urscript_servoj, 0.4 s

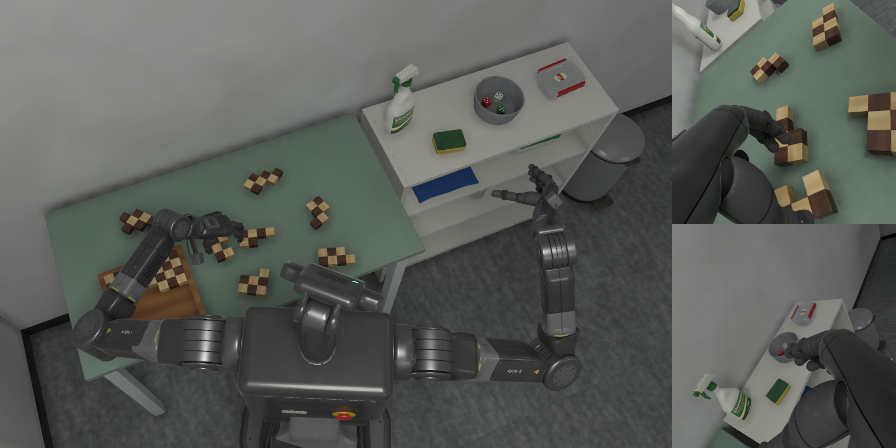R joints 7 62 44 126 -111 84 -87, 400 -421 471, 67 59 -44, 63 -77 -9, 96, tips 15 -12 123, 21 106 124, 4 106 125, -13 107 122, -28 104 102. L joints 11 57 -18 110 78 -64 -35, 385 275 91, 1 0 -100, -53 85 -1, 69, tips 15 -5 125, 24 -89 125, 6 -89 125, -10 -40 66, -21 -39 60. Torso joints 357. Base. Camera -327 -10 1661, 45 -1 -89, 4 -100 3
servoj([0.1254, 1.0885, 0.7653, 2.1984, -1.9449, 1.4614, -1.5250]) # right
rq_move(0) # right
set_thumb([0.015, -0.012, 0.123]) # right
set_index([0.021, 0.106, 0.124]) # right
set_middle([0.004, 0.106, 0.125]) # right
set_ring([-0.013, 0.107, 0.122]) # right
set_little([-0.028, 0.104, 0.102]) # right
servoj([0.2006, 1.0004, -0.3226, 1.9269, 1.3648, -1.1245, -0.6061]) # left
rq_move(73) # left
set_thumb([0.015, -0.005, 0.125]) # left
set_index([0.024, -0.089, 0.125]) # left
set_middle([0.006, -0.089, 0.125]) # left
set_ring([-0.010, -0.040, 0.066]) # left
set_little([-0.021, -0.039, 0.060]) # left
set_torso([0.357])
set_base([0.000, 0.000, 0.0000])

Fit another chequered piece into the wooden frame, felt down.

servoj([0.1253, 1.0871, 0.7660, 2.1978, -1.9440, 1.4609, -1.5264]) # right
servoj([0.4748, 0.7086, -0.5307, 1.8298, 1.0793, -1.2125, -0.3554]) # left
rq_move(71) # left
set_thumb([0.014, -0.005, 0.125]) # left
set_middle([0.006, -0.090, 0.125]) # left
set_ring([-0.010, -0.041, 0.066]) # left
set_base([0.000, 0.000, -0.0001])
